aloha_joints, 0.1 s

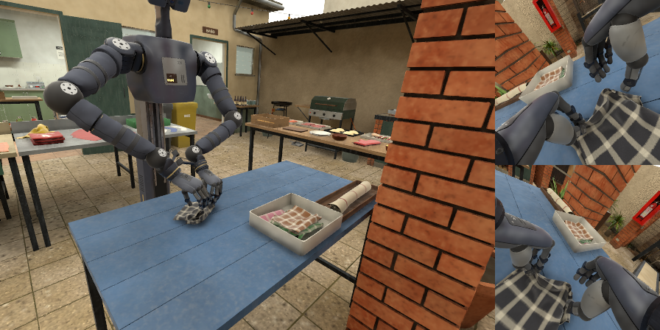R joints 50 53 -102 98 -2 -19 81, 457 -184 83, 4 16 -99, 87 48 12, 40, tips 15 19 124, 21 74 125, 4 74 125, -13 75 121, -28 77 109. L joints 38 5 -100 78 -9 -72 112, 426 -85 41, 15 -14 -98, -99 -10 -13, 0, tips 16 -36 125, 21 -50 126, 9 -51 127, -13 -47 121, -27 -49 109. Torso joints 895. Base. Camera 1106 -750 529, -56 76 -32, 79 61 4
[0.662, 0.084, -1.752, 1.369, -0.160, -1.262, 1.954, 0.00, 0.016, -0.036, 0.125, 0.021, -0.050, 0.126, 0.009, -0.051, 0.127, -0.013, -0.047, 0.121, -0.027, -0.049, 0.109, 0.881, 0.933, -1.784, 1.715, -0.029, -0.339, 1.418, 0.42, 0.015, 0.019, 0.124, 0.021, 0.074, 0.125, 0.004, 0.074, 0.125, -0.013, 0.075, 0.121, -0.028, 0.077, 0.109, 0.895, 0.000, 0.000, 0.000]

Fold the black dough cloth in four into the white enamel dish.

[0.663, 0.086, -1.751, 1.374, -0.159, -1.266, 1.953, 0.00, 0.021, -0.078, 0.101, 0.018, -0.027, 0.114, 0.005, -0.037, 0.119, -0.013, -0.047, 0.122, -0.027, -0.049, 0.109, 0.837, 0.964, -1.738, 1.766, -0.026, -0.467, 1.457, 0.42, 0.015, 0.019, 0.125, 0.021, 0.074, 0.125, 0.004, 0.075, 0.125, -0.013, 0.075, 0.121, -0.028, 0.077, 0.109, 0.894, 0.000, 0.000, 0.000]
